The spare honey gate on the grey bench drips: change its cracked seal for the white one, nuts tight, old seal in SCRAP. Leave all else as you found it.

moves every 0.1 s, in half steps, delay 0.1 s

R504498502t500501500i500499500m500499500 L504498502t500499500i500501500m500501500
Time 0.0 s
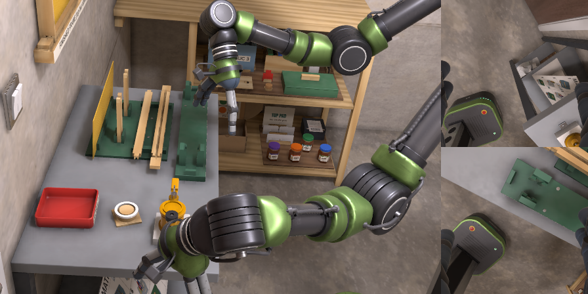C535 R513686552488599493445499584126t500425646i512574647m488574647e595649579 L494688406485599499425489565126t500575645i512426647m488426647e583659445

R510498508499502503500t500509500i500491500m500491500 L505498511499502503500t500491500i500509500m500509500
R518498517498506508500t500512500i500488500m500488500 L510498527499504506500t500488500i500512500m500512500
R536498534494512516500t500511500i500489500m500489500 L516496551498508511500t500489500i500511500m500511500
R551496550490518525500t500510499i500490499m500490499 L525494579495512518500t500489500i500511500m500511500
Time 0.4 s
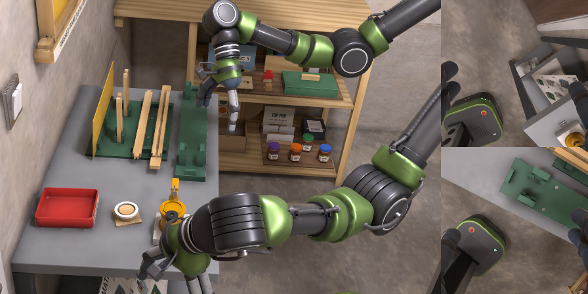C535 R514686553485599493447498585112t500435646i512564647m488564647e596651580 L494689409483599499426488566113t500566646i512436647m488436647e584660446

R568496566489522531500t500511500i500489500m500489500 L534494604493516523500t500489500i500511500m500511500
R576496575488526536500t500511500i500489500m500489500 L539496624492520529500t500489500i500511500m500511500
R581496579488528536500t500512500i500489500m500489500 L540496636492522531500t500489500i500511500m500511500
R581496579487528539500t500505500i500496500m500496500 L542498639492524531500t500489500i500511500m500511500
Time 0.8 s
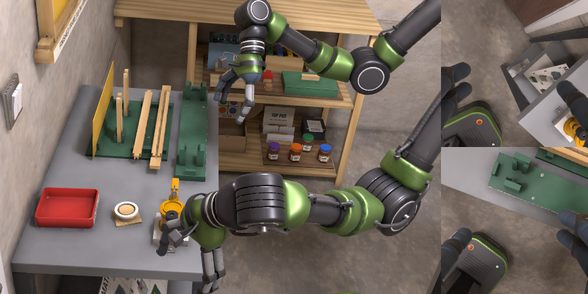C535 R524686563467594490459496591088t500447646i512552647m488552647e612665585 L499688426470595497434482573088t500553646i512448647m488448647e593670456

R581496579487528539500t500520499i500485500m500485500 L540498641492524531500t500499500i500501500m500501500
R580496577487528539500t500503500i500498500m500498500 L540498641492524531500t500488499i500509500m500509500
R580498577487528539500t500517498i500486499m500486499 L540498641492524531500t500497500i500504500m500504500
R580498577487528539500t500493500i500504500m500504500 L542498639492524531500t500496500
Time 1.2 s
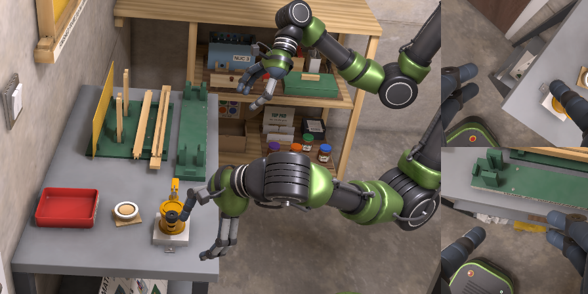C535 R537685576445583490475495597065t500460646i512542647m488542647e636677589 L505688449453588497449475582071t500544646i512456647m488456647e609678469

R577498572488526536500 L542498639493524530500t500490499i500508499m500508499
R571496566490524533500i500507500m500507500 L541498642494522532500t500500499i500501500m500501500
R555496553491520527500 L540498641493522533500t500501500
R538498537494516520500 L540498641493524533500i500497500m500497500
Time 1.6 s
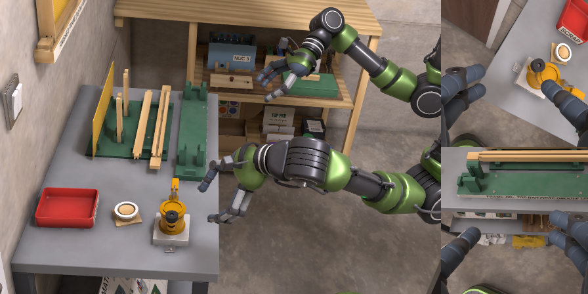C535 R549684588428569494490498600073t500454646i512545647m488545647e660682588 L511687472438578501465471589060t500538645i512462647m488462647e626682479

R523500521 L540498636492524531500
R511500510 L540500636492524531500
R505500504 L534500620494520528500
L529500598496518524500
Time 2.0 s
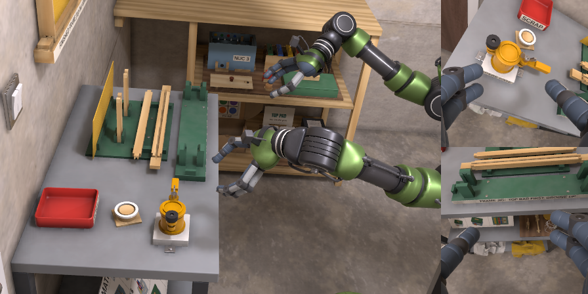C535 R552684592423564497496500600075t500454646i512546647m488546647e669682585 L517687495425566506482471594066t500542646i512459647m488459647e643681483

L522498571496514517500
L516498551499510513500
L512498533498506508500
hold
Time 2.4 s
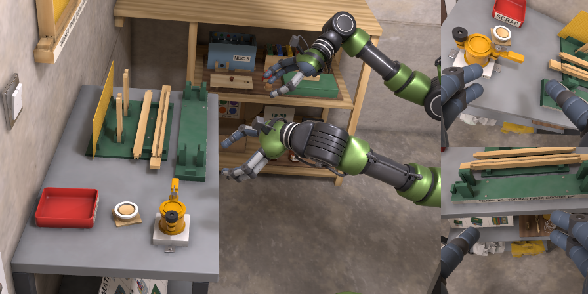C535 R552684592424564497496500600075t500454646i512546647m488546647e669682585 L520687507419558510492472596066t500542646i512459647m488459647e650680480

L504500507
hold
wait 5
R504498500 L504498500
hold
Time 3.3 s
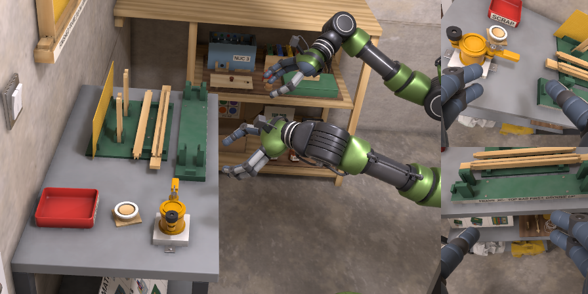C535 R552684592424564497496500600075t500454646i512546647m488546647e669682585 L521687509419557511493472596066t500542646i512459647m488459647e651680480

hold
hold
L502498499
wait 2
B501500501
B508502504
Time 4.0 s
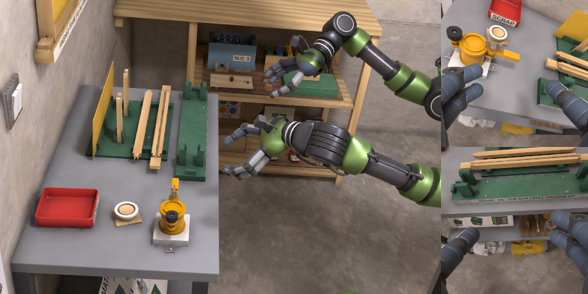C535 R552684592424564497496500600075t500454646i512546647m488546647e669682585 L521687509419557511493472596066t500542646i512459647m488459647e651680480

B520505509
L497500499 B534509515
B544512520
B552515524
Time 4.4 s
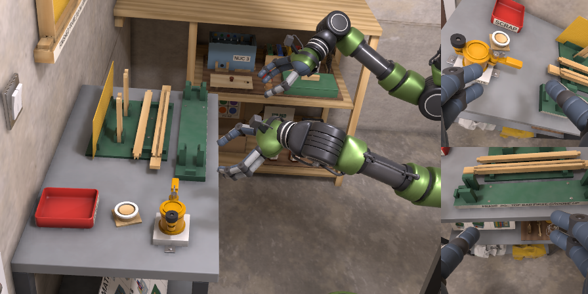C535 R546683590423564495493500600075t500454646i512546647m488546647e661682585 L516686506418557509491472596066t500542646i512459647m488459647e645680480

B556516526
B555515526
B550513523
B541511520
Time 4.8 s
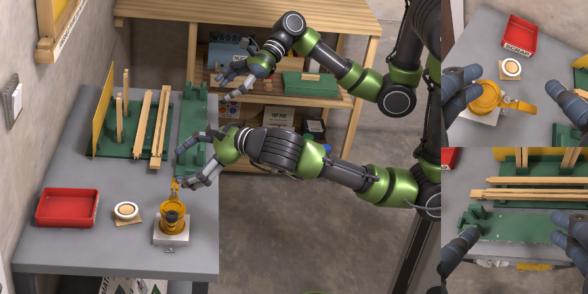C535 R516685581424565489486500599075t500454646i512546647m488546647e633682586 L492687496418558503484472595066t500542646i512459647m488459647e625680479

B531509515
B517505509
hold
hold
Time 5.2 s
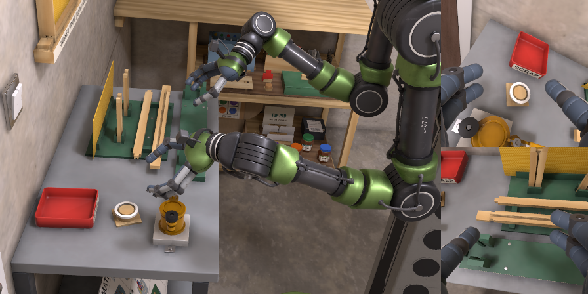C535 R499684575425565486482500598075t500454646i512546647m488546647e617682584 L480687488418558499480472594066t500542646i512459647m488459647e614679478

hold
hold
hold
hold
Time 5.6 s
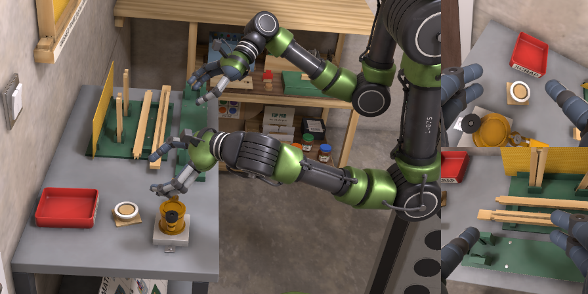C535 R501684575425564486482500598075t500454646i512546647m488546647e617682584 L482686488418557499480472594066t500542646i512459647m488459647e614680478

hold
hold
hold
hold
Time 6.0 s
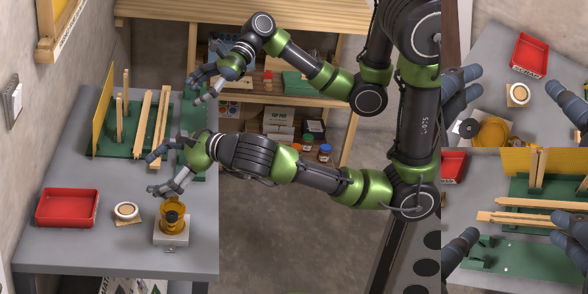C535 R500684575425564486482500598075t500454646i512546647m488546647e617682585 L480687488418558499480472594066t500542646i512459647m488459647e614680478

hold
hold
L502502499498502494500t500497500i500503500m500503500
L505504497499504487500t500488500i500512500m500512500
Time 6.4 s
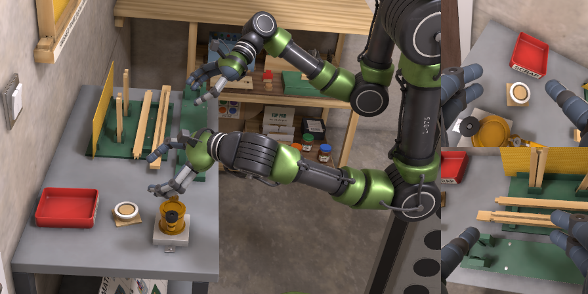C535 R500684575425564486482500598075t500454646i512546647m488546647e617682585 L481687488418557499480472594066t500542646i512459647m488459647e614680478

L510508494498506478500
L513512491497508469500t500492500i500507500m500507500
L515516490496510460500t500490498i500508499m500508499
L515520490494512454500t500497500i500503500m500503500
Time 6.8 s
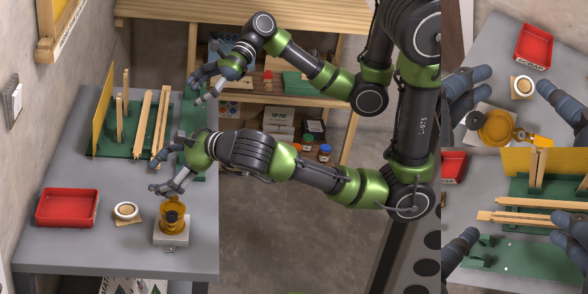C535 R500684575425564486482500598075t500454646i512546647m488546647e617682585 L482688488424566501480475595045t500531646i512469647m488469647e610680478

L517520489495512451500t500489497i500508498m500508498
L517520489493512452500t500480493i500516496m500516496
L517520489493512452500t500502501i500500501m500500501
L515522490493512452500i500496502m500496502
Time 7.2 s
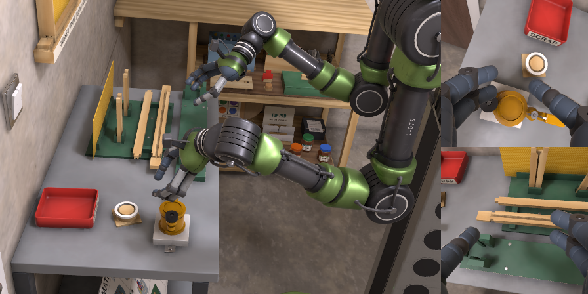C535 R500684575425564486482500598075t500454646i512546647m488546647e617682585 L484692486444583503481484597026t500520643i512477645m488477645e598682477

L515522490494512449500t500513504
L514522489494512449500
L514520489495514451500
L513522491494514454500
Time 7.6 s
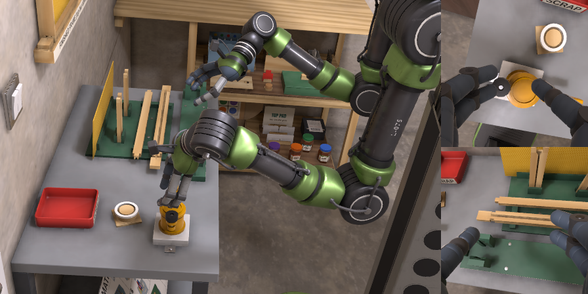C535 R500684575425564486482500598075t500454646i512546647m488546647e617682584 L487696485470595502484493599036t500527645i512474647m488474647e585681475

L513530491495512458500
L513540494495510463500
L509548496497506476500
L506548498
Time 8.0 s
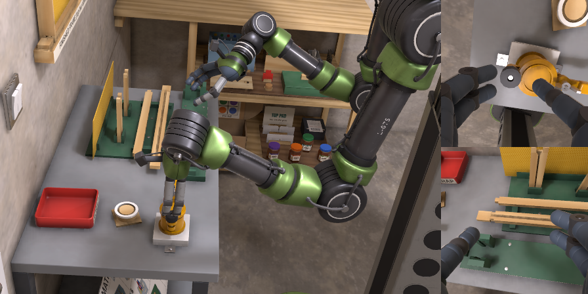C535 R500684575425564486482500598075t500454646i512546647m488546647e617682584 L490702483494600501491499600037t500528645i512474647m488474647e574680474

L504536500
hold
L503506501500500500500
L500500500
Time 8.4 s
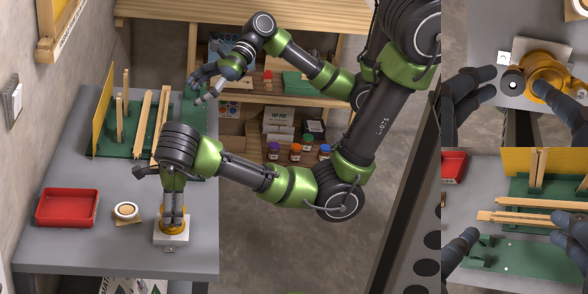C535 R500684575425564486482500598075t500454646i512546647m488546647e617682584 L491708483500600500492500600037t500528645i512474647m488474647e574679474

hold
hold
hold
L503498501
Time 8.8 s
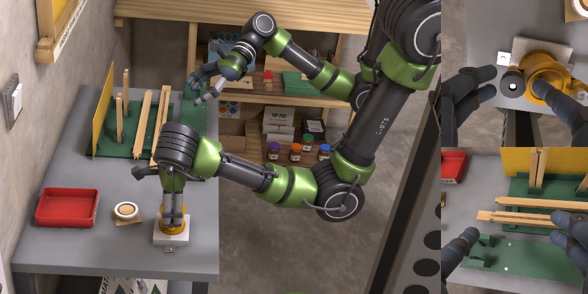C535 R500684575425564486482500598075t500454646i512546647m488546647e617682584 L490708483500600500492500600037t500528645i512474647m488474647e573679474

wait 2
L503498501t500492500i500509500m500509500
L506496501t500496499i500504499m500504499
Lt500484495i500513496m500513496
Lt500495500i500506500m500506500
Lt500498501i500503501m500503501
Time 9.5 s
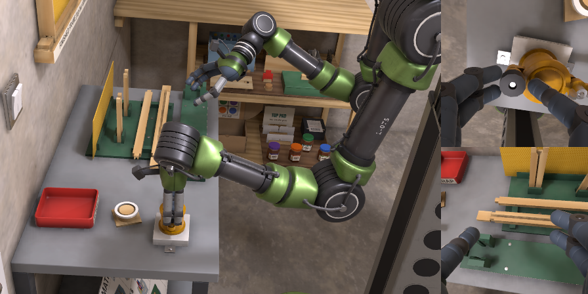C535 R500684575425564486482500598075t500454646i512546647m488546647e617682584 L491708483500600500492500600025t500521644i512480646m488480646e574680474

Lt500494499i500505499m500505499
Lt500479490i500516493m500516493
L502500499500498500500t500467480i500526487m500526487
L500500500500486500500t500470483i500524489m500524489
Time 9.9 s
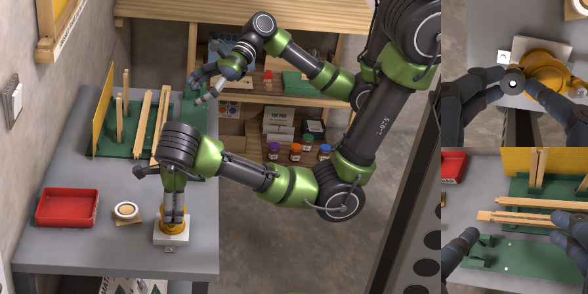C535 R500684575425564486482500598075t500454646i512546647m488546647e617682584 L491708483500600500492500600019t500518644i512483646m488483646e574680474

L502498499500470500500t500469482i500526488m500526488
L502498499500446500500t500468481i500527487m500527487
L502498499501424502500
L502498499501410502500
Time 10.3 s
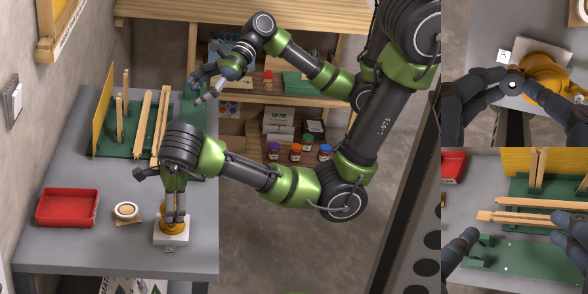C535 R500684575425564486482500598075t500454646i512546647m488546647e617682584 L491708483500600499478501598016t500517643i512484645m488483645e576680475

L502498499501404502500
L504498500501400502500t500470482i500524488
L503498501501406502500
L503498501501432502500
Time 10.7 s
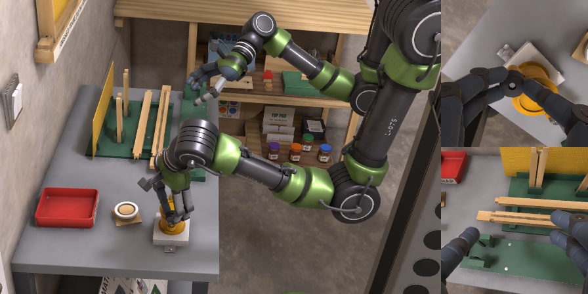C535 R500684575425564486482500598075t500454646i512546647m488546647e617682584 L490708483500600500433500574015t500516643i512485645m488483645e583681476

L503498501501462502500
hold
hold
hold
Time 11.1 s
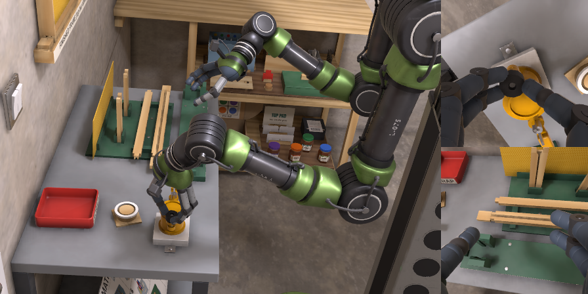C535 R500684575425564486482500598075t500454646i512546647m488546647e617682584 L490708482500600500414500551015t500516643i512485645m488483645e587681476

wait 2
Lt500484493i500513495m500514495
Lt500499500i500501500m500501500
Lt500501500i500499500m500499500
Lt500502500i500497500m500498500
Lt500503500i500497500m500497500
L503498501t500505500i500493500m500494500
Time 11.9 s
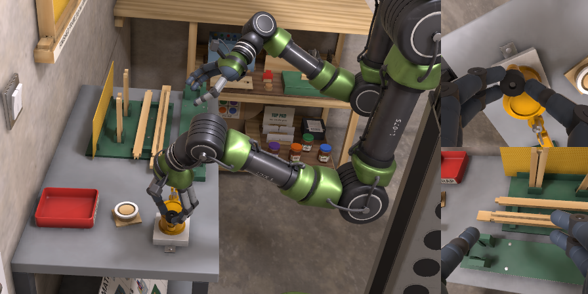C535 R500684575425564486482500598075t500454646i512546647m488546647e617682584 L490708482500600500414500550021t500519644i512482646m488481646e587681476

Lt500508501i500492500m500493500
Lt500505502i500493501
Lt500503502i500496501m500497501
Lt500501501i500499501
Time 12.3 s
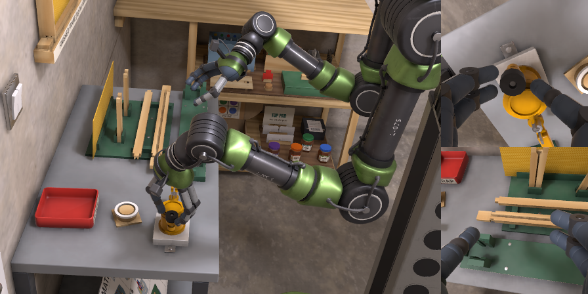C535 R500684575425564486482500598075t500454646i512546647m488546647e617682584 L490708483500600500413500550035t500526645i512474646m488474646e587681476

L508498497
L516498492t500501500
L520498480
L517500463
L519498452
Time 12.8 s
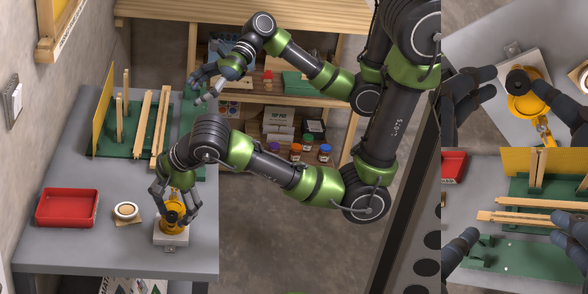C535 R500684575425564486482500598075t500454646i512546647m488546647e617682584 L492708481500600500413499550036t500527646i512474647m488474647e589682476

L534500452
L549500469499500498500t500494499
L562500493t500491499
L557500523t500489498
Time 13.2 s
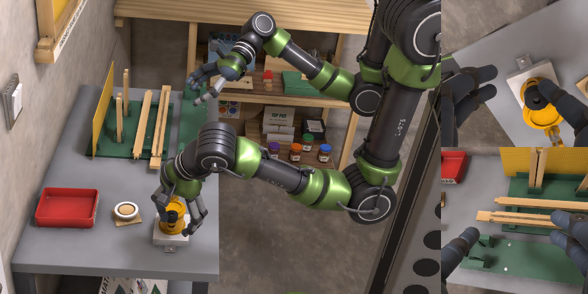C535 R500684575425564486482500598075t500454646i512546647m488546647e617682584 L495708474499600500413499550043t500534646i512474647m488474647e592682476

L541500552t500490498
L509498558t500497499
L476498551t500502501
L455500529
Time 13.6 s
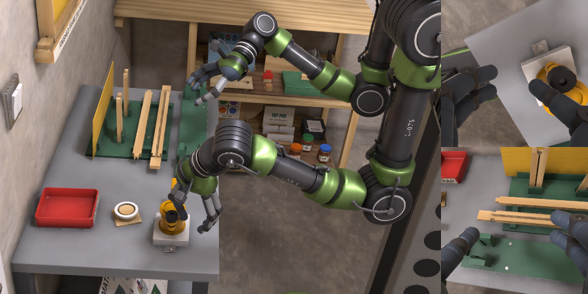C535 R501684575425564486482500598075t500454646i512546647m488546647e617682584 L502708479500600500413500550033t500524645i512474647m488474647e599682477

L444500502t500503501
L453500475t500504501
L470498450t500504501
L497500440t500501500
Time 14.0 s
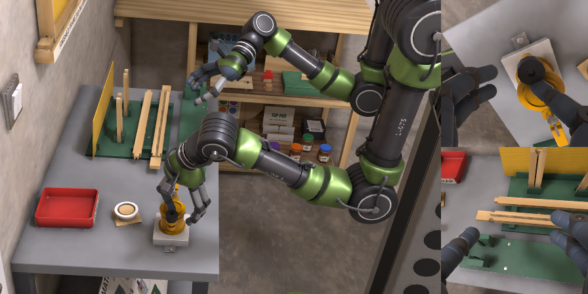C535 R500684575425564486482500598075t500454646i512546647m488546647e617682585 L495708483500600500414500551037t500528646i512474647m488474647e591682476

L528500444t500498499
L548500464t500494499
L561500492t500492499
L557500523t500489498
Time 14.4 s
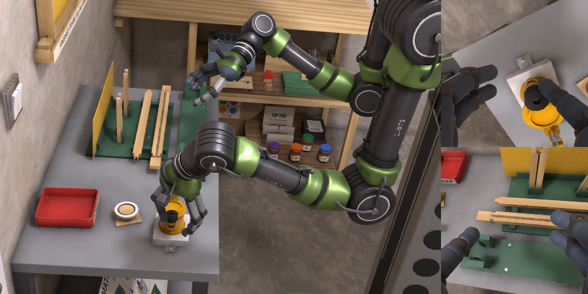C535 R500684575425565486482500598075t500454646i512546647m488546647e617682584 L495708474499600500413500550044t500535647i512474647m488474647e592682476

L541500550t500490498
L511498557t500496499
L477498550t500501500
L456500528t500503501
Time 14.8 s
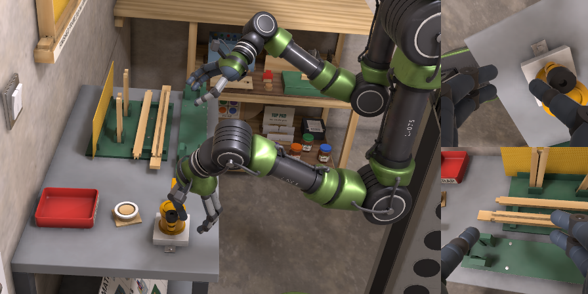C535 R501684575425564486482500598075t500454646i512546647m488546647e617682584 L502708479500600500413500550033t500524645i512474647m488474647e598682477

L446500501
L453500475t500505502
L469498451t500506502
L496500438t500501500
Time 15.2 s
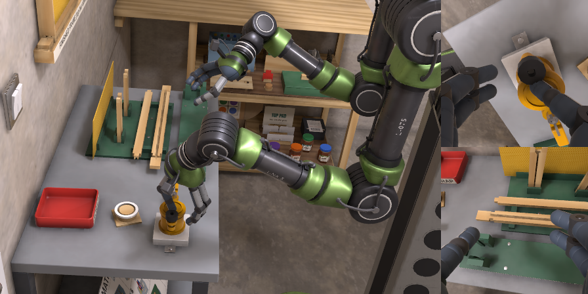C535 R500684575425564486482500598075t500454646i512546647m488546647e617682585 L495708483500600500414500551037t500528646i512474647m488474647e591682476

L527500442
L550500463t500495499
L563498491t500492499
L557498523t500491498
